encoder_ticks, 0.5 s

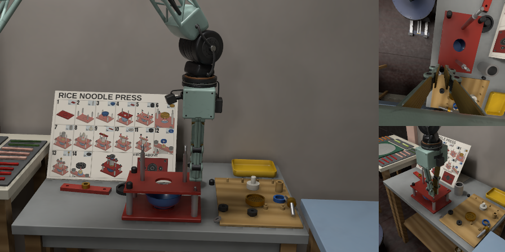R joints -9 31 112 0 38 34, 714 113 909, 0 0 -100, 41 91 0, 16. Torso joints 26. Camera 194 -965 1406, 40 87 -30, 91 -41 3
1941,2396,3318,2050,2476,2432,16,26

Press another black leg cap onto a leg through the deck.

1941,2417,3327,2050,2449,2431,8,26
